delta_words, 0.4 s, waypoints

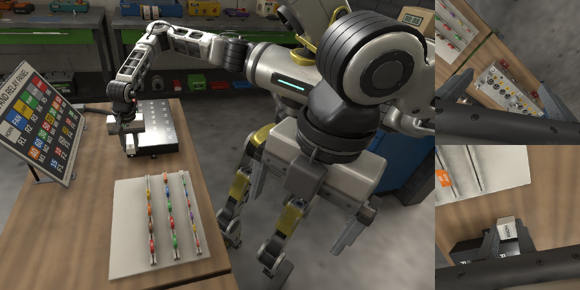R -257 552 655, 0 100 -1, -96 0 -26, 27. L 123 267 198, 0 100 0, 75 0 -66, 110. Base. Camera 634, 5 62 78, 100 -8 0

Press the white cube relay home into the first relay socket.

R left 15 down 5 away 95 ccw 1 close 10 L right 0 B500500501
